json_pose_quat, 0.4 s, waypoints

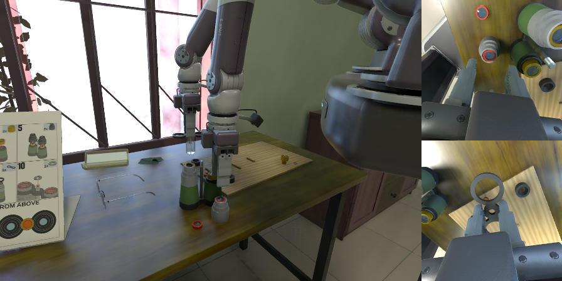R 528 -130 159, -1 0 -100, 70 -72 0, 22. L 349 12 114, 0 0 -100, 65 -76 0, 43. Base. Camera 133 481 382, 44 -84 -33, -88 -47 3
{"right": {"position": [0.528, -0.130, 0.159], "rotation": [0.000, -0.927, -0.375, 0.004], "gripper": 0.022}, "left": {"position": [0.349, 0.012, 0.114], "rotation": [0.001, 0.939, 0.344, 0.001], "gripper": 0.043}, "base": [0.000, 0.000, 0.000]}

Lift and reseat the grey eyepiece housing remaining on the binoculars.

{"right": {"rotation": [-0.001, -0.927, -0.375, 0.004], "gripper": 0.000}, "left": {"position": [0.408, 0.008, 0.156], "rotation": [-0.001, 0.909, 0.418, -0.003]}}
